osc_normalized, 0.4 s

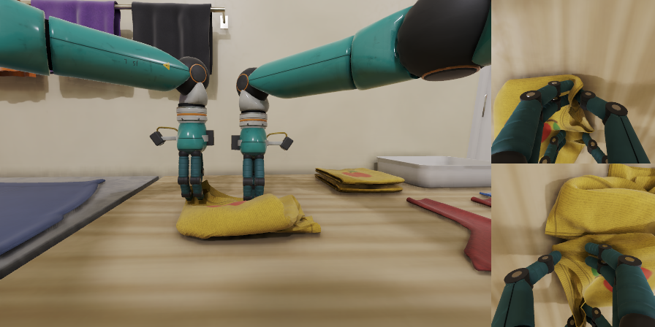R 626 -15 806, -7 1 -100, -100 0 7, 35, tips 0 -27 145, 12 26 146, -12 26 146. L 617 106 816, 0 0 -100, 100 0 0, 0, tips 0 7 143, 12 -7 145, -12 -6 144. Base. Head 0 9. Camera 185 0 945, 99 0 -15, 0 -100 0

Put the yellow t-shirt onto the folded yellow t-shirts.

[0.000, 0.000, -0.018, 0.000, 0.000, 0.000, 0.43, 0.000, 0.000, 0.000, 0.000, 0.000, 0.000, 0.000, 0.000, 0.000, 0.000, 0.000, 0.000, 0.000, 0.000, 0.000, 1.00, 0.000, 0.000, 0.000, 0.000, 0.000, 0.000, 0.000, 0.000, 0.000, 0.000, 0.000, 0.000, 0.000, 0.000]
